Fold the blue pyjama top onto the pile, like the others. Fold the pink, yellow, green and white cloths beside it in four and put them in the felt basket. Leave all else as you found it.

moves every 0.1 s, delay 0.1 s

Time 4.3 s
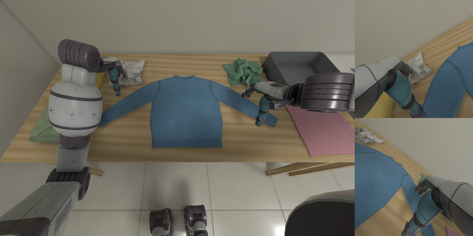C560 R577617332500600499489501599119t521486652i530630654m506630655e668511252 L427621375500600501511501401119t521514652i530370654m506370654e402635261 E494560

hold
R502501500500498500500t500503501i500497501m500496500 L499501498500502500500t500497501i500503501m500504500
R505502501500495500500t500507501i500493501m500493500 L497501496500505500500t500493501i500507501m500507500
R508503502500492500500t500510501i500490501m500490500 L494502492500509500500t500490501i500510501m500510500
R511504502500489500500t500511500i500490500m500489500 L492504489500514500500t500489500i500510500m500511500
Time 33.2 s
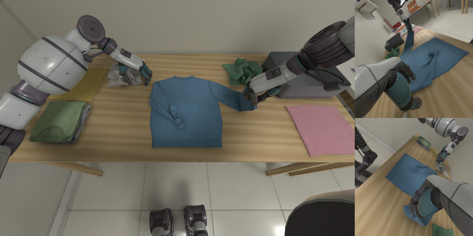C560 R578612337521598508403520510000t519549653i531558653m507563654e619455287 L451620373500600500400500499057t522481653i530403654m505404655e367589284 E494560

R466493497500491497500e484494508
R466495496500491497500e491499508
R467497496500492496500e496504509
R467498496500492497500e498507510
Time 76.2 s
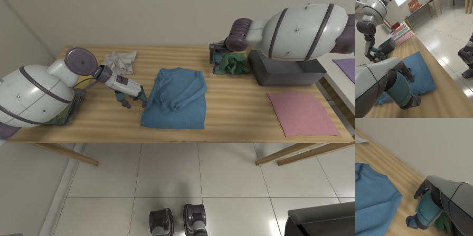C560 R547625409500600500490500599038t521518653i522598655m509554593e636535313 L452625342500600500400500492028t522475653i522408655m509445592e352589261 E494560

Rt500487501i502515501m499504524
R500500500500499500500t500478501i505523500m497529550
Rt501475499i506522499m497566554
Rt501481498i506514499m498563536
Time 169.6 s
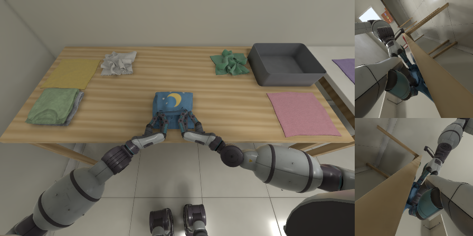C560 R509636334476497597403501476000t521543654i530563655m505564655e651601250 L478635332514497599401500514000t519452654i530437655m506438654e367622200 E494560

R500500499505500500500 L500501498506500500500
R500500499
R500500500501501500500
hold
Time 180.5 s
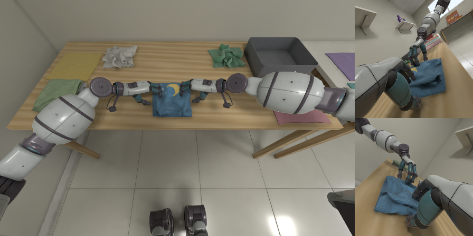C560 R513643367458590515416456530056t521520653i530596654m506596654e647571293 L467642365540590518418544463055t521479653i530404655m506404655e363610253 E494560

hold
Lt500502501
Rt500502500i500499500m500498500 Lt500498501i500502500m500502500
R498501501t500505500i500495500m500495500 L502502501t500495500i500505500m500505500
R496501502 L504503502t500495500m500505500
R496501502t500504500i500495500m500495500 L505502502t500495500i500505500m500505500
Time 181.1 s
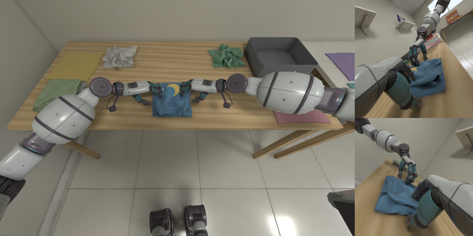C560 R513643367458590515416456530052t521522653i530595655m506594654e647571293 L467643365540590518418543463051t522477653i530406655m506406655e363610253 E494560

R497500502t500503500i500495500m500495500 L504501502t500497500i500505500m500505500
R497500501t500503500i500495500m500495500 L504501502t500497500i500505500m500505500
R497500501t500503500i500495500m500495500 L503501502t500496500i500505500m500505500
R497501501t500503500i500495500m500495500 L502501501i500505500m500505500
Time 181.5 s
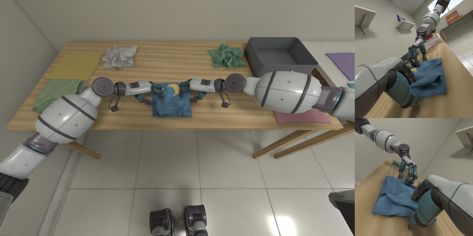C560 R511643367458590515416456530041t521526653i530588654m506588654e646571294 L469643365540590518418544463039t522472653i530412655m506412655e364611254 E494560

R497501501t500503500i500495500m500495500 L502501501t500496500i500505500m500505500
R498501501t500503500i500495500m500495500 L502501501t499496500i500505500m500505500
R499501501t500504500i500495500m500495500 L502501501t499496500i500505500m500505500
R499501500t500504500i500495500m500495500 Lt500496500i500505500m500505500
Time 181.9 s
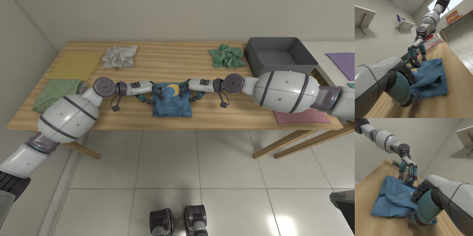C560 R510643368458590515416456530032t521529653i530582655m506582654e645572295 L470644366540590518418544463029t522467653i530418655m506418655e365611255 E494560

R499502500t500504500i500495500m500495500 L501501500t500496500i500505500m500505500
Rt500504500i500495500m500495500 Lt500495500i500505500m500505500
R499502500t500504500i500495500m500495500 L500502500t500495500i500505500m500506500
Rt500505500i500494500m500494500 L500502500t500495500i500506500m500506500
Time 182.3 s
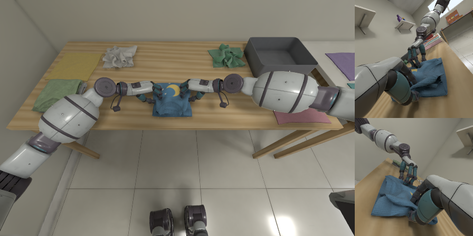C560 R510644368458590515416456530023t522533653i530576655m506577655e645572295 L471644366540590518418544463018t521463653i530424655m506424655e365612255 E494560

R501502499t500505500i500494500m500494500 L499503500t500495500i500506500m500506500
R501503499t500505500i500494499m500494499 Lt500495500i500506500m500507499
R501504499t500505500i500493499m500493499 L499503499t500494500i500507500m500507499
R502504499t500506500i500493499m500493499 L498504499t500494500i500508500m500508499
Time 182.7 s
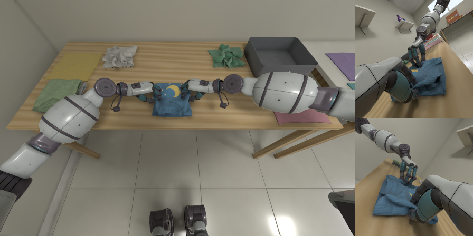C560 R510645368458590515416456530014t521537653i530571655m506572655e645572295 L470645366540590518418544463008t521458654i530429655m506429656e366612255 E494560

R502504499t500506500 L498504499t500494500i500509499m500505499
Rt500506500i500497499m500498499 L498504500t501493498i499509497m500506497
Rt501506499i500493498m501495498 Lt502482494i499517494m501511495
Rt502517495i499485495m501490496 Lt503471489i498523491m501515493
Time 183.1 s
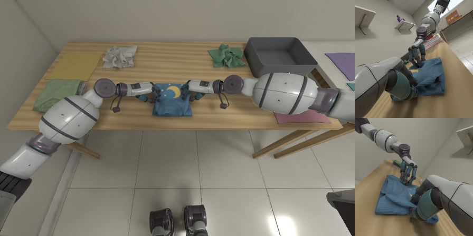C560 R510645368458590515416455530008t521541654i530569656m505570656e645573295 L470645366540590518418544463003t521455654i530433656m506431657e365612254 E494560

Rt503526490i499478492m501486494 Lt504467487i498524490m501515493
Rt504529488i499477490m501486493 Li497523490
Rm501486494
hold
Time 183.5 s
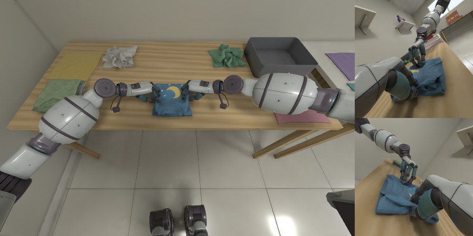C560 R510645368458589515416455530003t522544653i533567656m506568656e645573295 L470645366541590518418545463001t521455654i532435656m506433656e365612254 E494560

Ri491483493
hold
Ri491482493
Rt504529489i494480492
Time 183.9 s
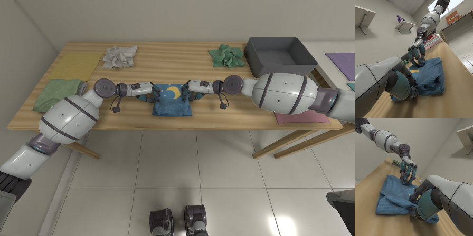C560 R510645368458589515416455530002t521544653i535565655m506567656e645573295 L470645366541590518418545463000t520454654i529433656m506433656e365612254 E494560

Ri495480491
Rt504530489i496480491m501486494
Ri498479491
hold
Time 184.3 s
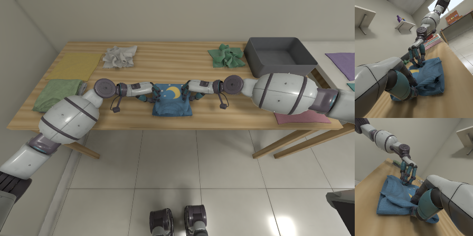C560 R510645368458589515416455530002t519543653i529565655m505567656e645573295 L470645366541590518418545463000t520454654i529433656m506433656e365612254 E494560

Rt507531488
Rm502486493
hold
R502501501 L499501501
R502497501 L499498501
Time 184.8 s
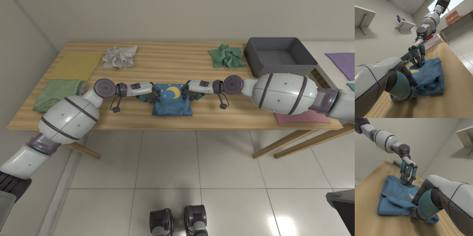C560 R510645368458589515416455530002t517543653i525564655m506566656e645573295 L470645366541590518418545464000t520454654i529433656m506433656e365612254 E494560

R501492501 L499493501
R501487501 L499487500
R501484501t507532488 L499484500
R500483501e503484504 L500483500
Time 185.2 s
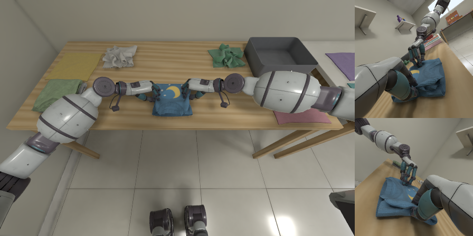C560 R510642367458590515416455530002t517543653i525564655m507566656e646571294 L470642365540590518418544463000t520454654i529434656m506434656e365611254 E494560

R500483500i503479491e503484504 L500484500
R500483501e503487502 L500484500
R500487500e502492501 L500487500
R500490500t505532488e501494501 L500489500
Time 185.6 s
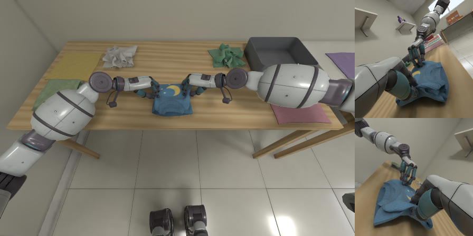C560 R510635367458590515416456530001t520543654i532563655m507566656e647565296 L470635365540590518418544463000t520454654i529434656m506434656e363609256 E494560

R500495499e501497500 L500495500
R500497500e500499500
hold
hold
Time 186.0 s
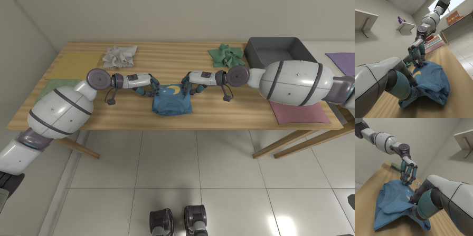C560 R510632367458590515416456530001t520543654i534563655m507566656e647563296 L470632365540590518418544463000t520454654i529434656m506434656e363608257 E494560

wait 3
R500495500 L500495500
R500489500 L500489500
R500482500 L500482500e495491505
R500479499 L501479500
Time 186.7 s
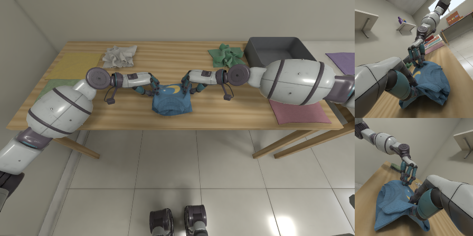C560 R510630367458590515416456530001t520543654i534563655m507566656e647562296 L470630365540590518418544463000t520454654i529434656m506434656e362607257 E494560

R500478499 L501478500
R500479500 L500480500
R499482500 L500482500
R498484500 L500484500
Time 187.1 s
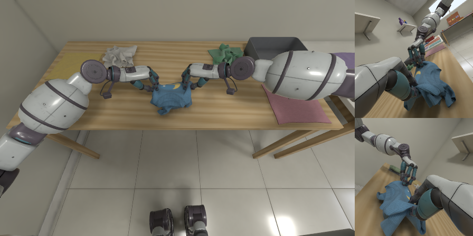C560 R510621367459590515416456531001t520543654i534563655m507566656e649558296 L471621365540590518418544463000t520454654i529434656m506434656e361603259 E494560

R497487499 L498487500
R495488500 L496488500
R492489500 L492489500
R488490500e495492509 L489490500
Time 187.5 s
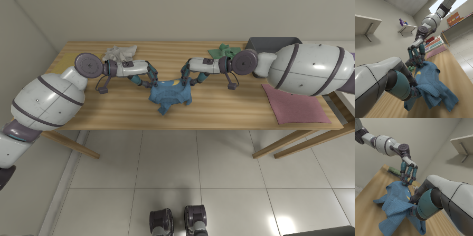C560 R508615367459590515416456530001t520543654i534563655m507566656e649555296 L470615365540590518418544463000t520454654i529434656m506434656e360601261 E494560

R484490500 L485490501
R482490500 L482490501
R480492500 L479492501
R477492500 L478493500
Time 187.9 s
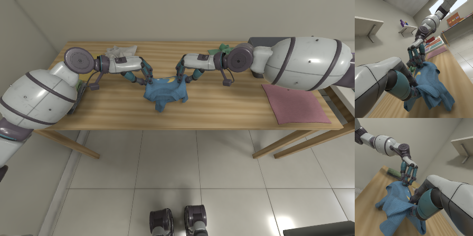C560 R502611367459590515416456531001t520543654i534563655m507566656e646553301 L464611366540590518418544463000t520454654i529434656m506434656e357598259 E494560

R475494501 L476495500
R474495501 L474496501
R478497501e486502515 L478497501e491492493
R484499500e490501511 L484499500e493493495
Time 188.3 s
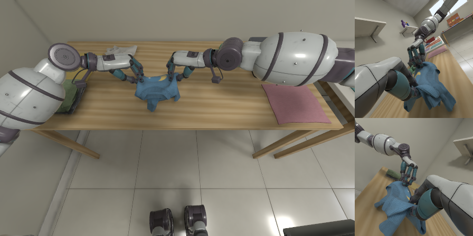C560 R492608368459590515415456531001t520543654i534563655m507566656e640554308 L454608366540590518418544463000t520454654i529434656m506434656e353596255 E494560

R492499500 L492500500
hold
R501500500
L500500500
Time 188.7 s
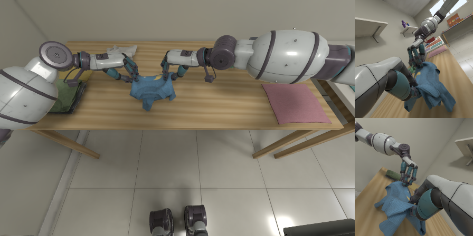C560 R488608368459590515415456531001t520543654i534563655m507566656e637554311 L450608366540590518418544463000t520454654i529434656m506434656e352594254 E494560

hold
hold
hold
L499500500
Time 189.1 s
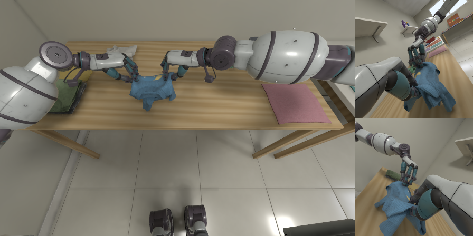C560 R488608368459590515416456531001t520543654i534563655m507566656e637554311 L450608366540590518418544463000t520454654i529434656m506434656e351594254 E494560

hold
hold
L500500500
hold
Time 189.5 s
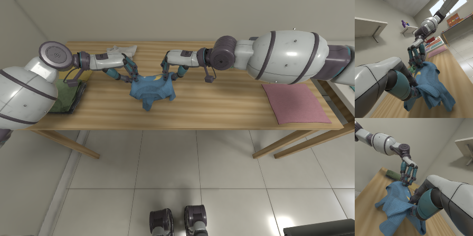C560 R488608368459590515416456531001t520543654i534563655m507566656e637554311 L449608366540590518418544463000t520454654i529434656m506434656e351594254 E494560

hold
hold
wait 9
R495498499 L495498500
R489496499 L489496499
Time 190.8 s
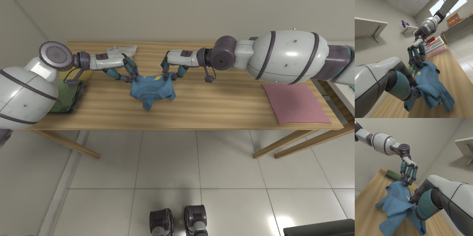C560 R488608368459590515416456531001t520543654i534563655m507566656e637554311 L449608366540590518418544463000t520454654i529434656m506434656e351594254 E494560

R482494499 L482494499
R477492498 L477492498
R475491498 L475491498
R475491498 L475491498
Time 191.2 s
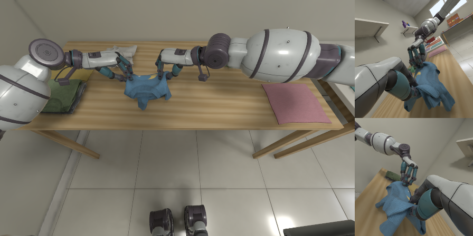C560 R481606367459590515416456531001t520543654i534563655m507566656e632556314 L442606366540590518418544463000t520454654i529434656m506434656e349591251 E494560

R476491499 L475491499
R476491499e483502513 L476491499
R476492498 L476491499
R475491499 L475492499
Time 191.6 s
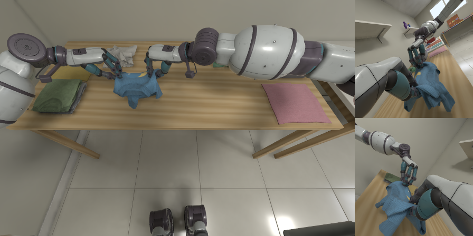C560 R470602367459590515415456531001t520543654i534563655m507566656e624558320 L432602365540590518418544463000t520454654i529434656m506434656e346588247 E494560

R475492499 L475492498e492489493
R475491498 L476491498
R476491498 L475491499
R476491498 L476492499
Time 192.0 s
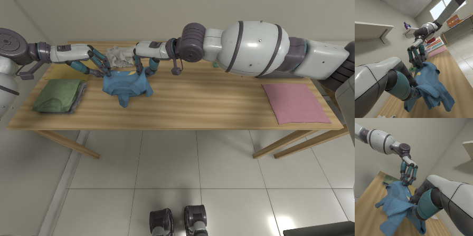C560 R460598366459590515415456531001t520543654i534563655m507566656e616560326 L421598364540590518418544463000t520454654i529434656m506434656e343584244 E494560

R476491498 L476491498
R476491498 L475491498
R476491499500500500500e478498511 L475491499
R476491499e479497511 L477492499
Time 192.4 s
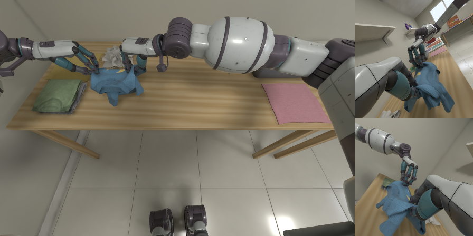C560 R449595365459590515415456531001t520543654i534563655m507566656e607562330 L411595363540590518418544463000t520454654i529434656m506434656e341581241 E494560

R480493499e482499509 L480493499
R486496499 L486495499
L493497500
R499498500
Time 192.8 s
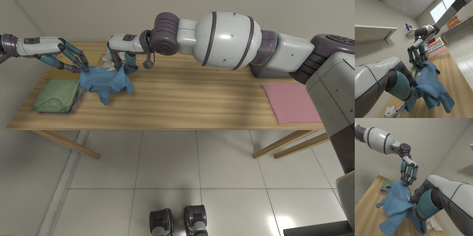C560 R441592365459590515415457531001t520543654i534563655m507566656e599561334 L402592363540590518418544463000t520454654i529434656m506434656e340579240 E494560

hold
hold
hold
hold
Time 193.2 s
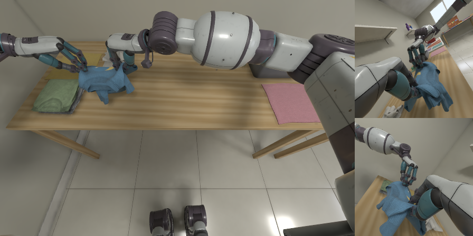C560 R440592365459590515415456531001t520543654i534563655m507566656e598561334 L402592363540590518418544463000t520454654i529434656m506434656e340579240 E494560

hold
hold
hold
hold
